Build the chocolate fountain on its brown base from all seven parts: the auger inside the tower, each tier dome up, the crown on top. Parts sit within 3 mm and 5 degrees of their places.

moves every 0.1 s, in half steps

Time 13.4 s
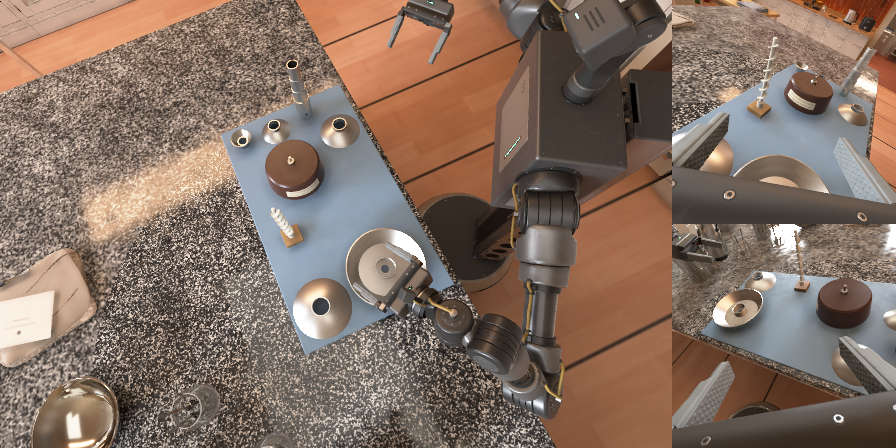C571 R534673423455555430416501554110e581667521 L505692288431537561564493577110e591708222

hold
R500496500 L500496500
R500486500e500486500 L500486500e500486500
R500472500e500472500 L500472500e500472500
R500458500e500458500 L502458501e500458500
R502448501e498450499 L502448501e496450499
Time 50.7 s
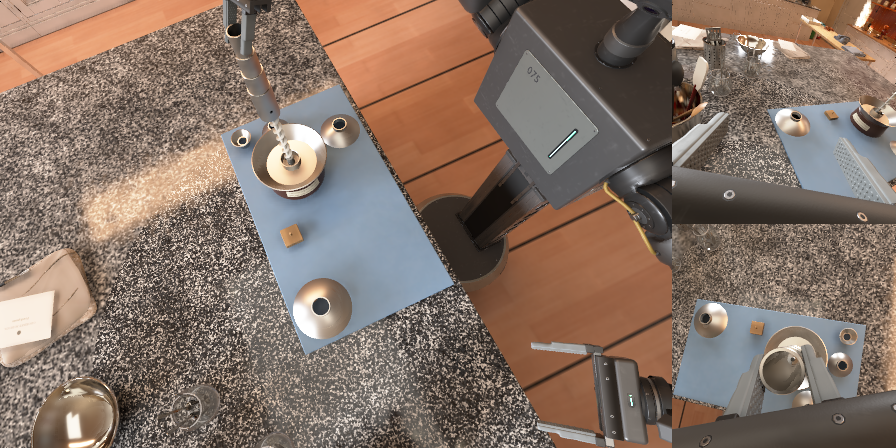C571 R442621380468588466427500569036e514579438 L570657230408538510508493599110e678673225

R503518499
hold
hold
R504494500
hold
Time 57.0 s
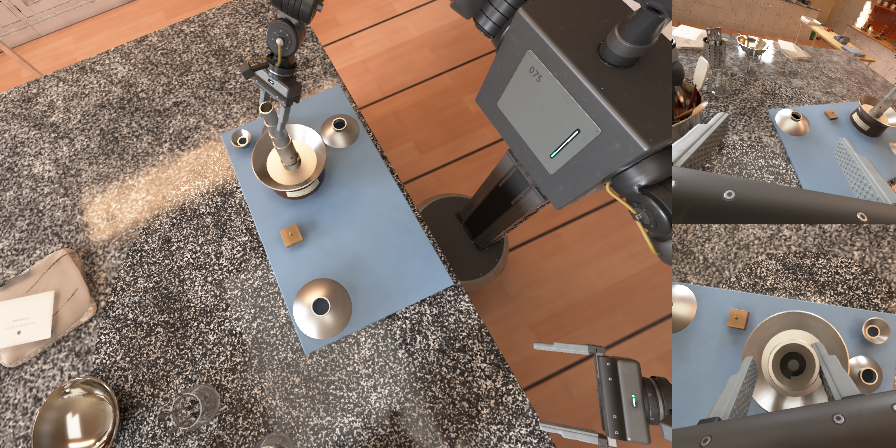C571 R443677379465587465427498569057e499609456 L571657229408537510508493599110e678673225

hold
hold
hold
R496528509
hold
hold
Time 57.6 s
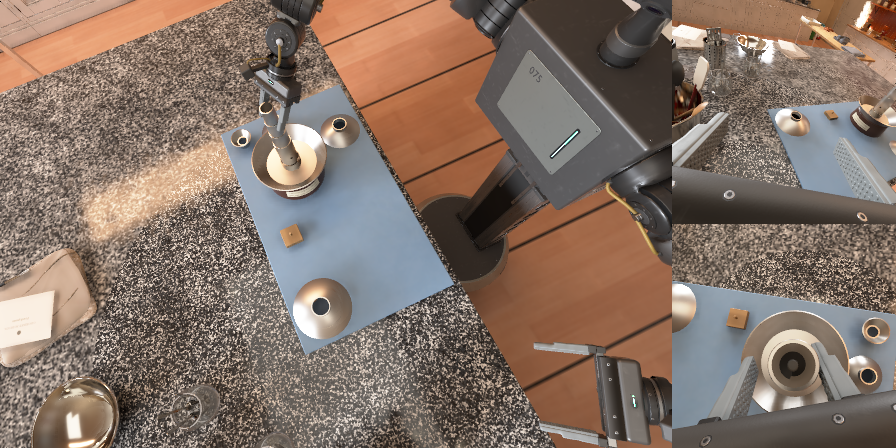C571 R443678379465587465427498568057e499609455 L571657229408537510508493599110e678673225

R500510506502500494493
R500494504502500494487
R499488504
hold
R502494501
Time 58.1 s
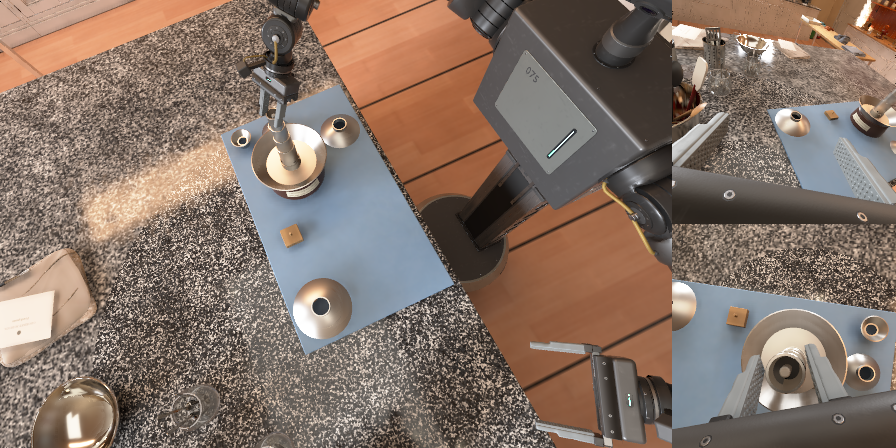C571 R443676380467588466427499568044e500607455 L569657230408538510508493599110e678673225

R504498500
hold
R500502500501500498482
hold
hold
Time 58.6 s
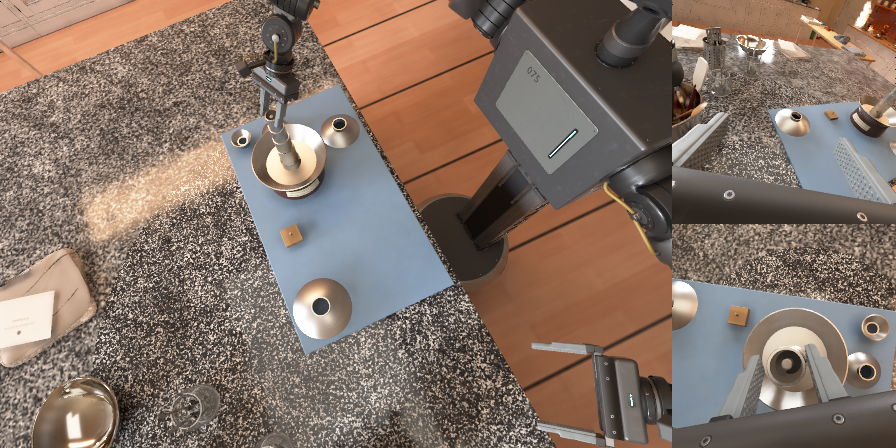C571 R443676380467588466427499568040e500607455 L570657230408538510508493599110e678673225

hold
hold
hold
hold
R500498500
hold
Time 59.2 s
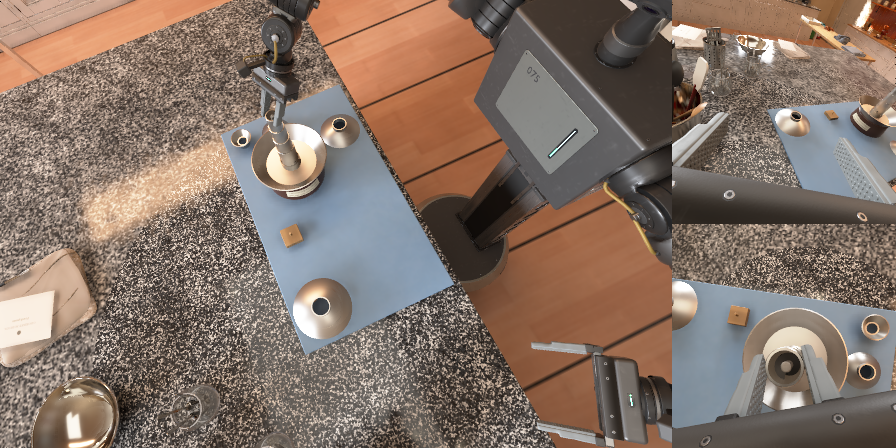C571 R443676380467588466427499568036e500607455 L570657230408538510508493599110e678673225

R500496500
hold
R502494501
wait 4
R502498501
hold
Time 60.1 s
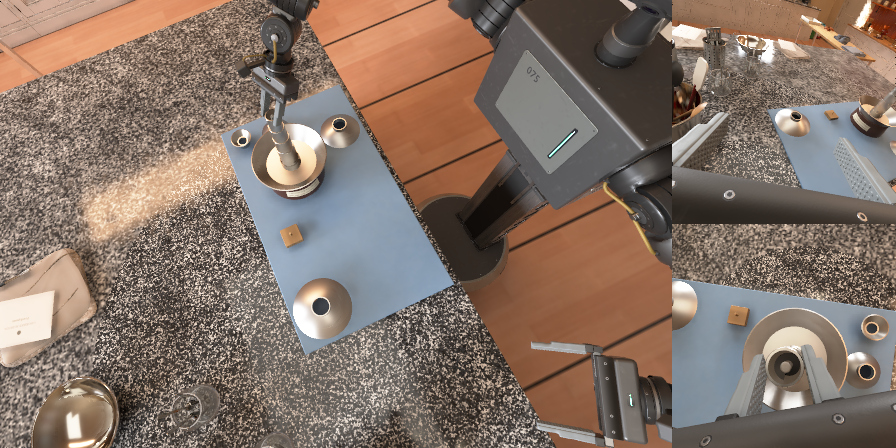C571 R443676380468588466427499568036e500607454 L570657230408538510508493599110e678673225

R502498501499500502520
hold
R502498501500500500500
hold
hold
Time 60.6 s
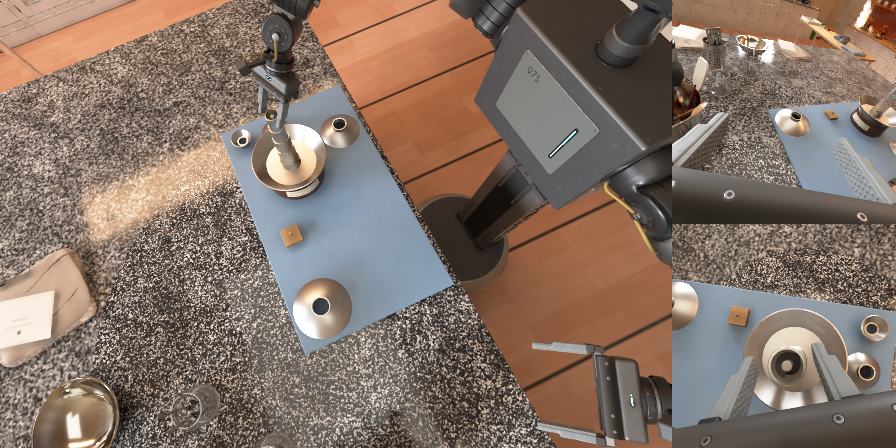C571 R443675380467588466427499568056e500607455 L570657230408537510508493599110e678673225

hold
hold
hold
R505478504
R509460506
R511454494497500501500
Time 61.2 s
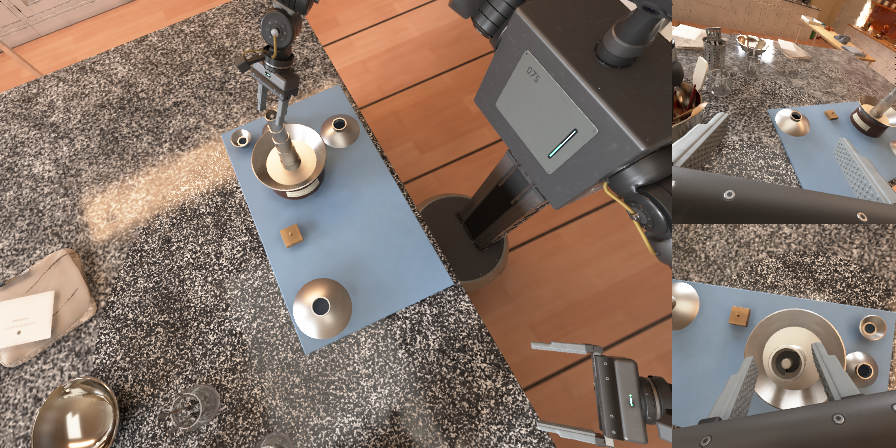C571 R444672380467588466427499568056e501605455 L570657230408538510508493599110e678673225

R514464476497500501504e507476488
R517474442496498505500e499478470
R522482414493498506508e493482454
R525496394491496507500e486494445
R528508386488496508503e482502439
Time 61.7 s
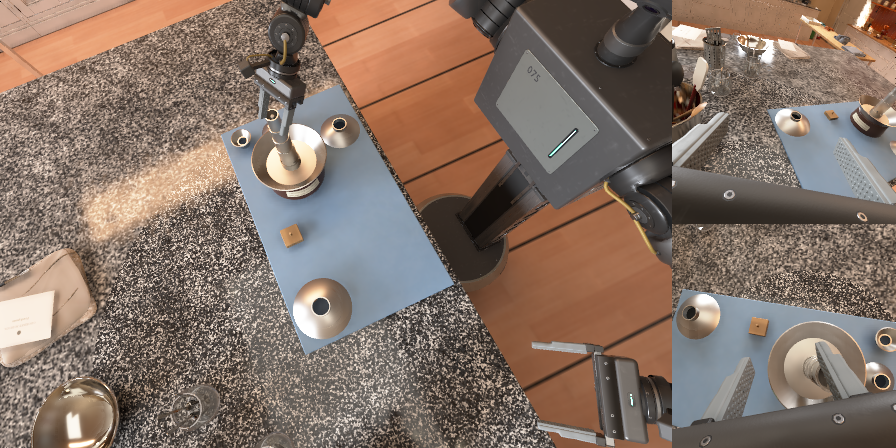C571 R449666365464585462426499567064e500601447 L570657230408537510508493599110e678673225

R530528389488496508500
R528546399490498509504
R525560406490496509500
R523568406488496508503
R522572408488496508500
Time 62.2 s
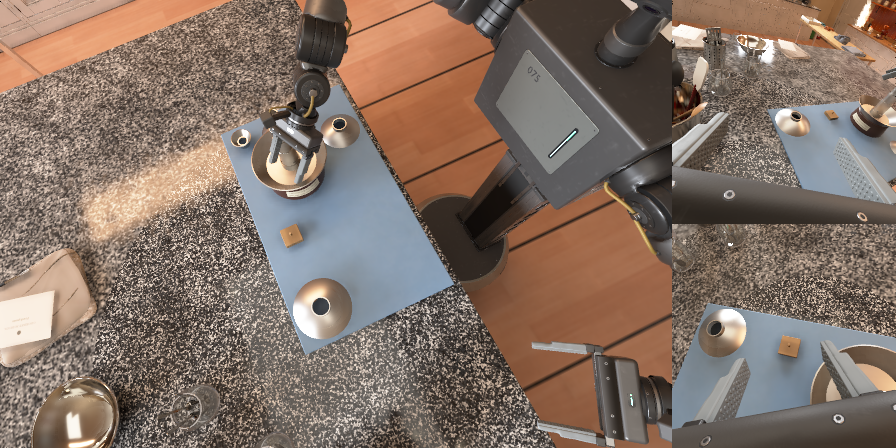C571 R455677340460579453424500565074e494608431 L570657230408538510508493599110e678673225

R524572408488496508503e480546427
R523570410490496509500
R525572411490496509500
R524572413490498509500
R523574410488498508500
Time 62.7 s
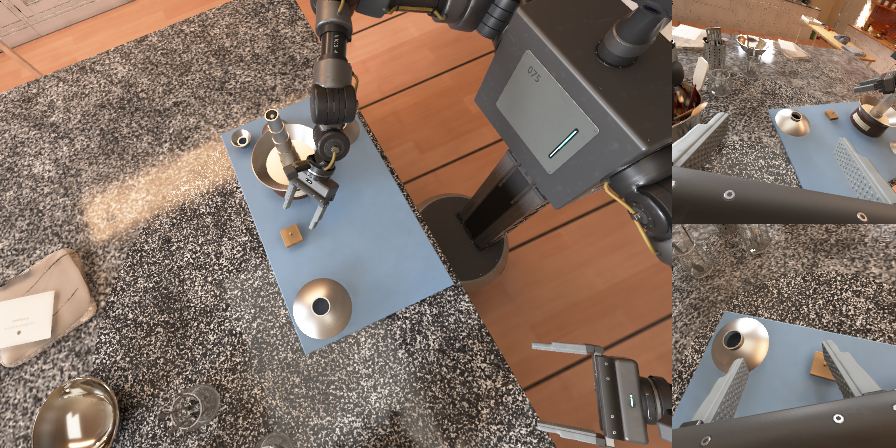C571 R461695317456571446422500563077e490621412 L570657229408537510508493599110e678673225

R521570411488496508500
R522574412490496509503e505568422
R522572414490496509500e511568425
R522572412490496509500e516572422
R522570412490498509500e524574424
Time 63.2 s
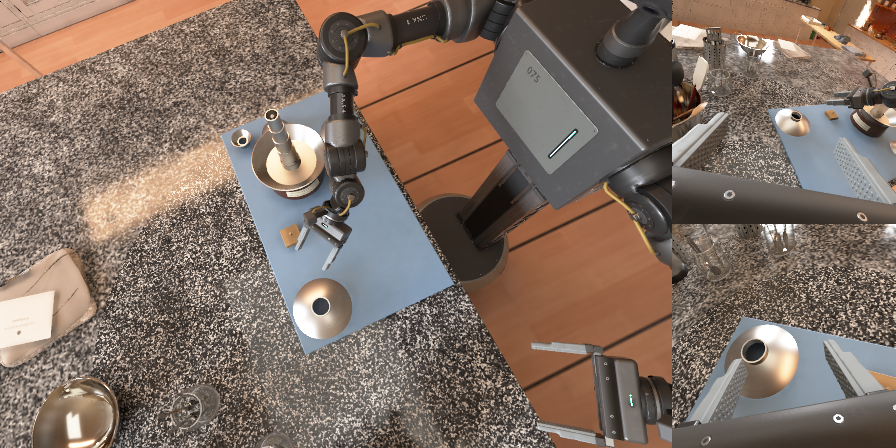C571 R467713294454563438420501560080e492638393 L570657229408538510508493599110e678673225

R522570412490498509500
R520568418490496509500
R518564423491496507500
R511554442
R505540461
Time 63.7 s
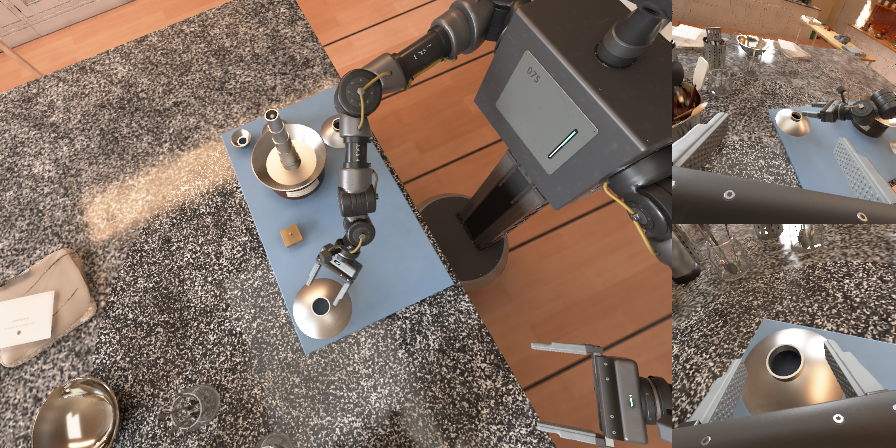C571 R472729274452556433419501559080e500656376 L570657229408538510508493599110e678673225

R498522484
R499510497
hold
R499500502
hold
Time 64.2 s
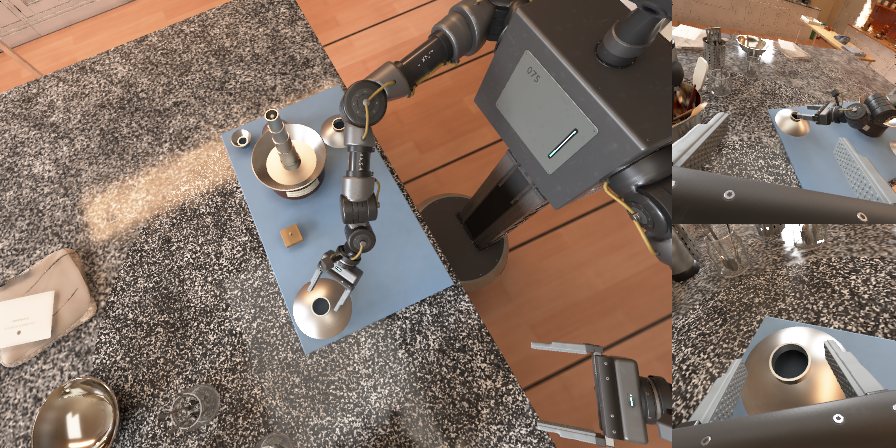C571 R472732272452556433419500559080e502659373 L570657230408537510508493599110e678673225

hold
hold
R497500501
R496500500
hold
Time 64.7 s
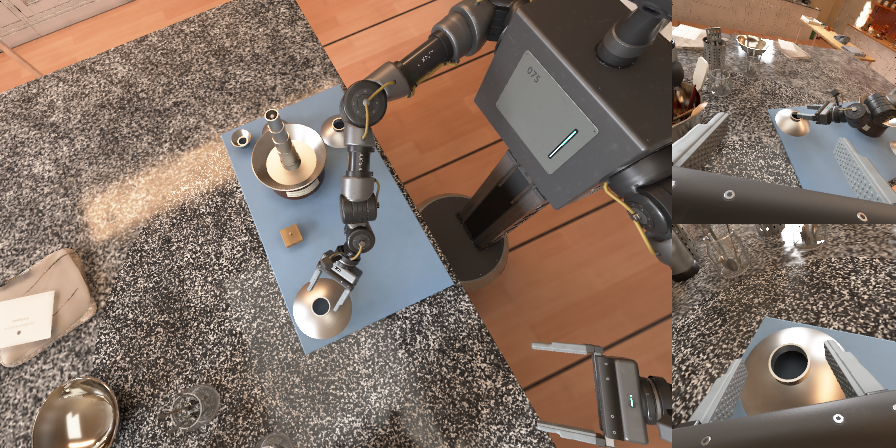C571 R471732272452556433419500559080e502659373 L570657229408537510508493599110e678673225

R500500500
hold
hold
R494518493
R489538485
R487552480
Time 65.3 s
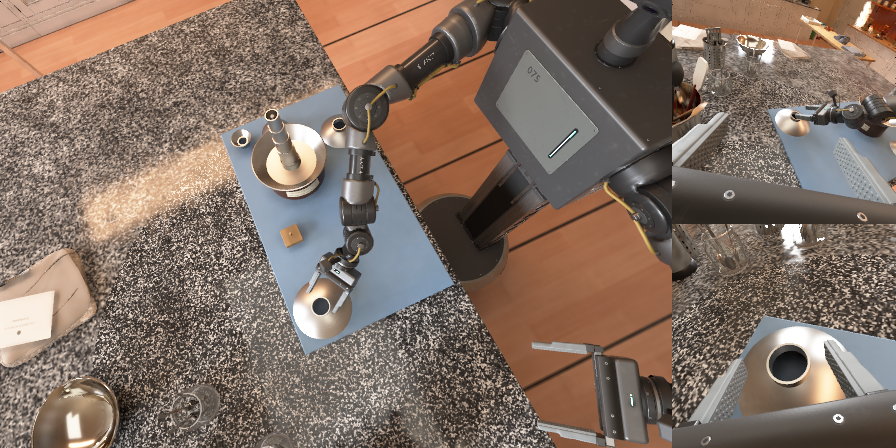C571 R470736271452556433419500559080e504662371 L570657230408537510508493599110e678673225

R487548480
R489538485
R494528489e522538487
R495514496e512526496
hold
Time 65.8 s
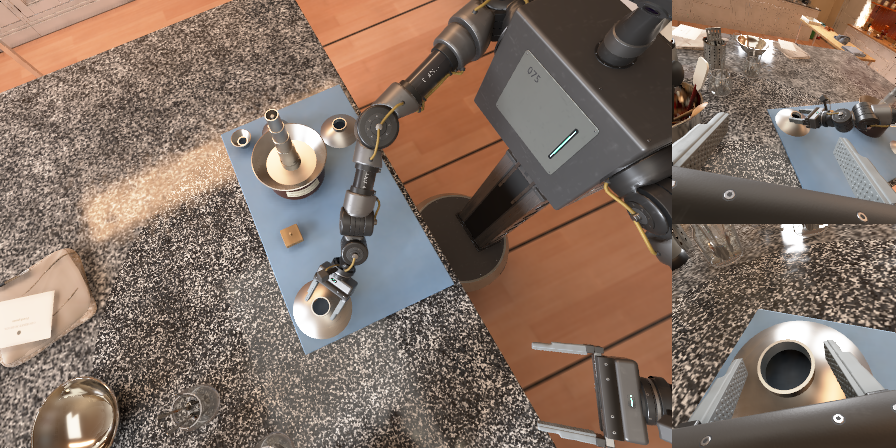C571 R468745267452556433419500559080e510672367 L570657229408537510508493599110e678673225

hold
R499500502500500500464
R500500500
hold
hold
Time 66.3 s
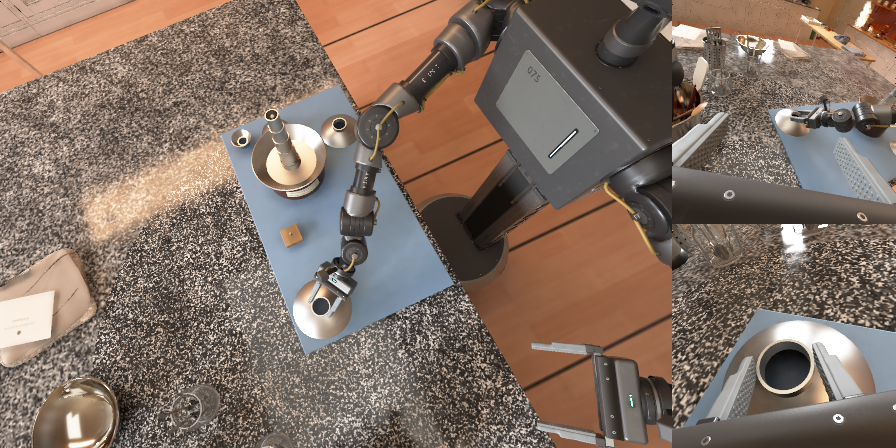C571 R468745267452556433419500559055e510672367 L570657229408537510508493599110e678673225

hold
hold
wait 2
R499480502
R498458506500502500500
R493432523499504502500
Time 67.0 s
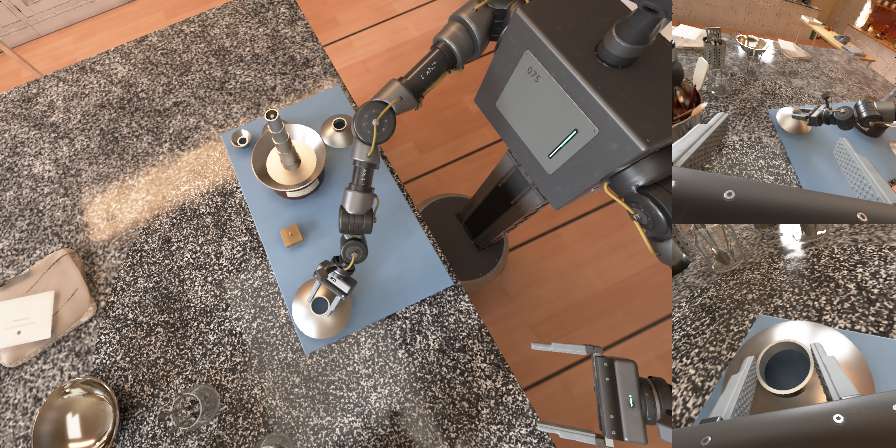C571 R468740267451556433419500559055e508669368 L570658229408537510508493599110e678673225

R490422546500506500500
R485410565500508500500
R481406579500508500500
R481408585500508500500
R480408587500508500500e458426582
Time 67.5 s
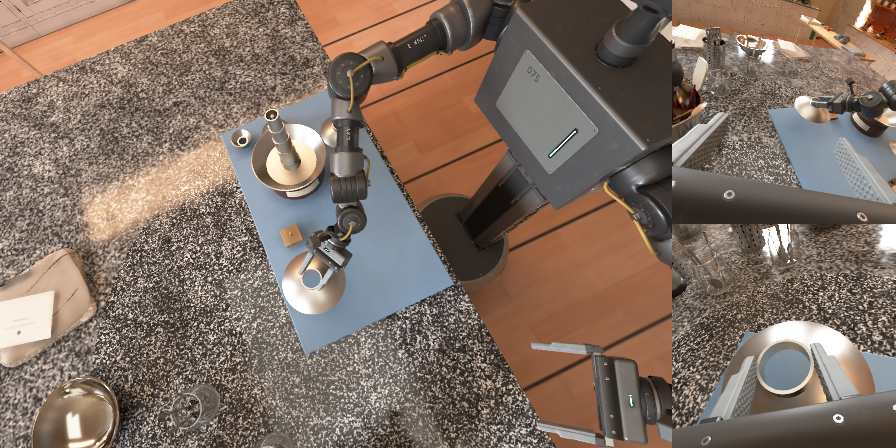C571 R464718285447556437424500564055e495652385 L570657230408537510508493599110e678673225

R482410583500508500500e469428578
R479408584500510500500e477428579
R478408586500510500500e481430579
R480410587500510500500e488432579
R480408587500508500500e492432579
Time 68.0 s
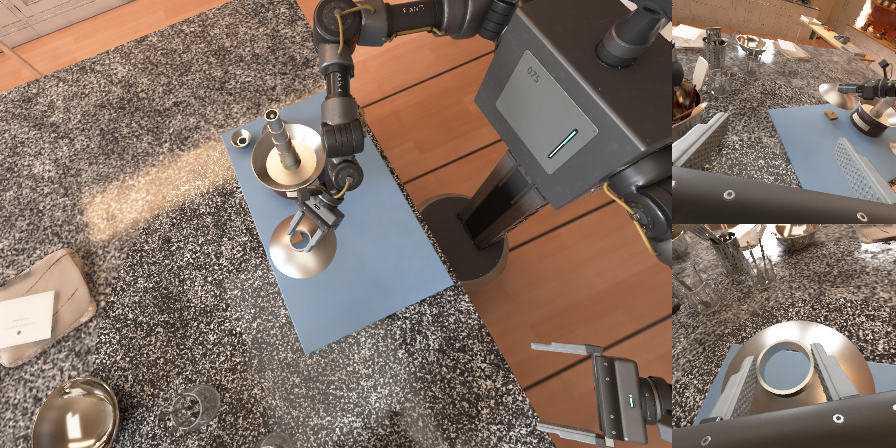C571 R459696306442556441429500570055e489634404 L570657229408537510508493599110e678673225

R481410585500508500500
R480410587500510500500
R480410587500510500500
R480410587500510500500
R480410587500510500500
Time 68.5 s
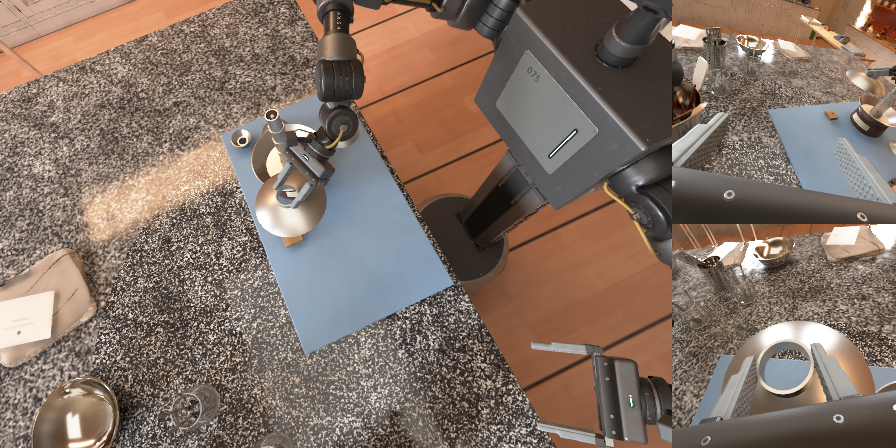C571 R454674327437556446434500575055e490620424 L570657229408537510508493599110e678673225

R479412589500510500500e523444578
R478414592500508500500e527446582
R477426601500510500500
R476442609500510500500
R475468615500510500500
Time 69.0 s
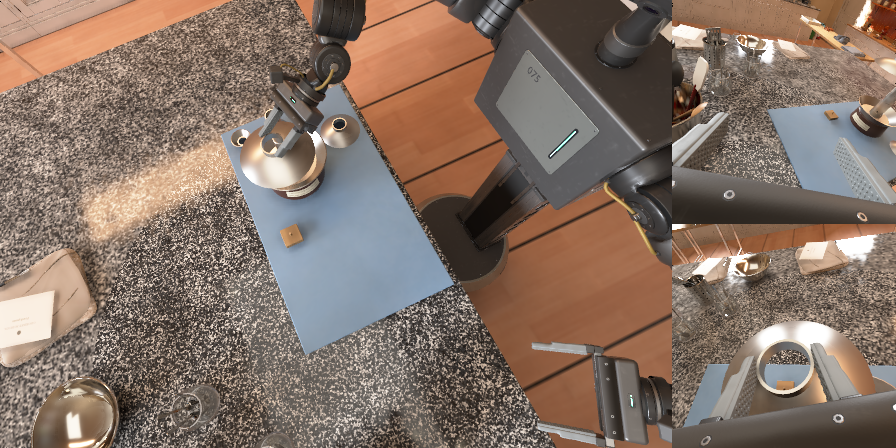C571 R449656351433556451440500580055e496609445 L570657229408537510508493599110e678673225

R473488621500510500500
R473506616500508500500
R475516604500508500500e530528587
R481524585500508500500
R489530560500506500500
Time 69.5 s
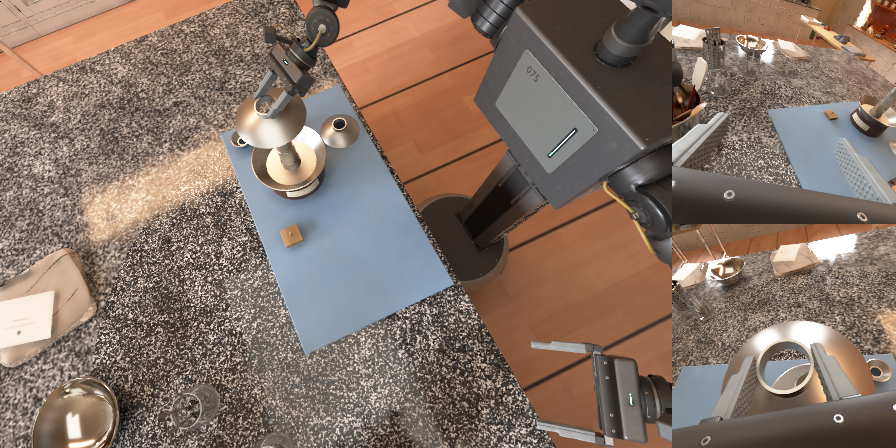C571 R443659377430556455446500584055e503615468 L570657230408537510508493599110e678673225

R495540535500504500500
R497542514500502500500
R499536504
R500522500
R503510499
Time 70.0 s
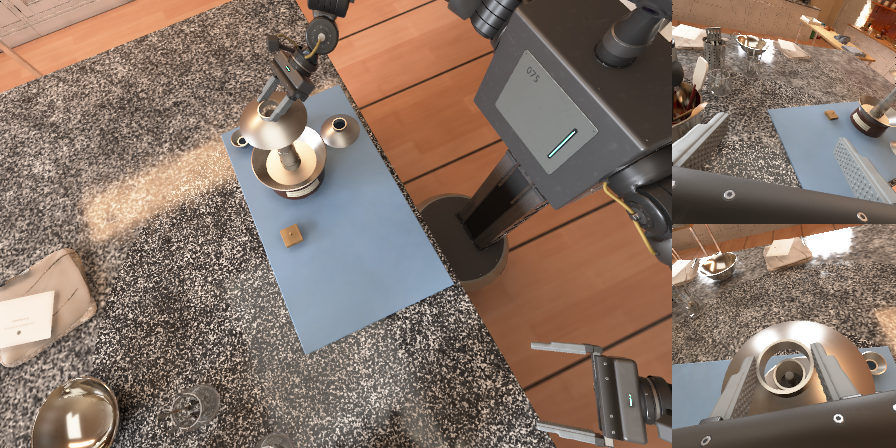C571 R443668380430556456447500585055e503622472 L570657230408538510508493599110e678673225

R503502499
hold
hold
hold
R499514502
R499530502
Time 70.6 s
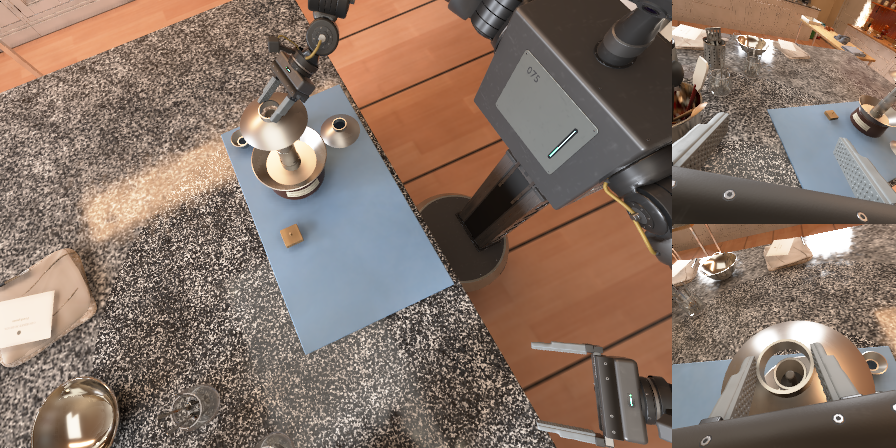C571 R443669380430556456447500585055e503622472 L570657229408538510508493599110e678673225

R501550503
R501560503
R502568501
R500566500e494532500
R500558500
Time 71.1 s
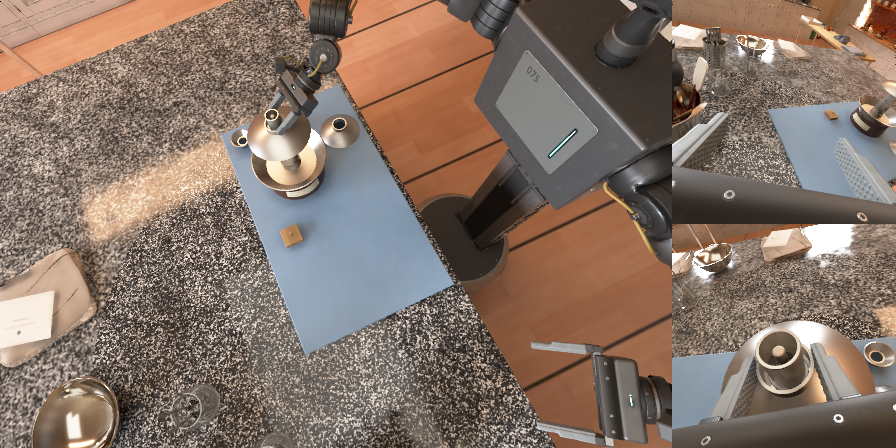C571 R443684380430556456447500585055e501631472 L570657230408538510508493599110e678673225

R502550501
R502540501
R502532501
R502522501
R502514501
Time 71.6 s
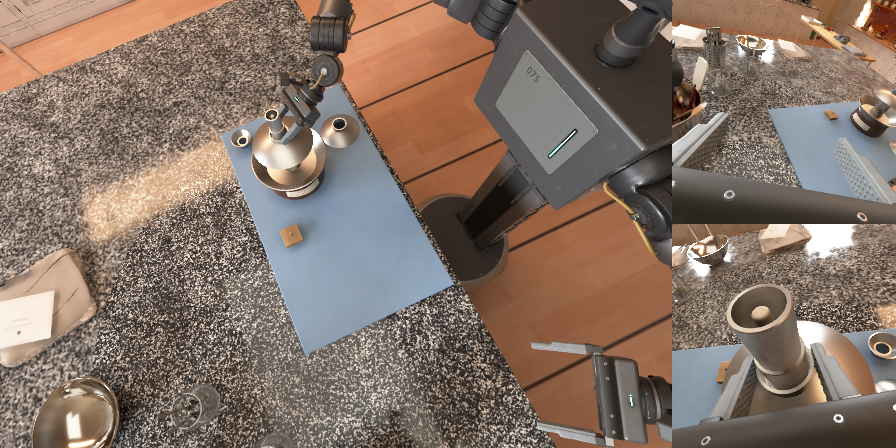C571 R443694380430556456447500585055e501636472 L570657230408538510508493599110e678673225

R500506500
hold
hold
hold
R502514501
R502528501
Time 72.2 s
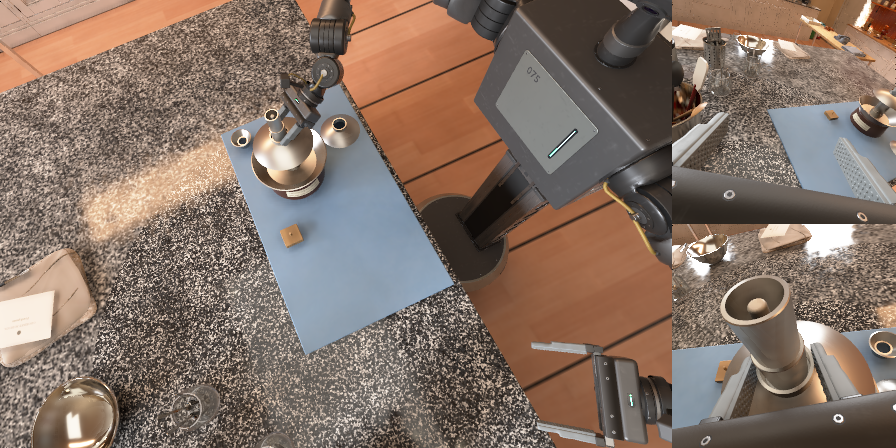C571 R443695380430556456447500585055e500637472 L570657230408537510508493599110e678673225

R502538501
R500536500
R500532500
R502526501
R502518501
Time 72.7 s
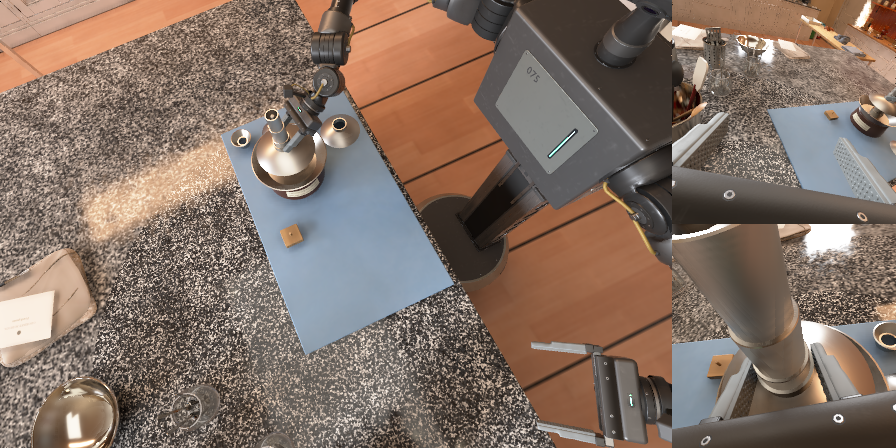C571 R443704380430556456447500585055e500643472 L570657230408538510508493599110e678673225

R502512501500500500521
R500506500
hold
hold
hold
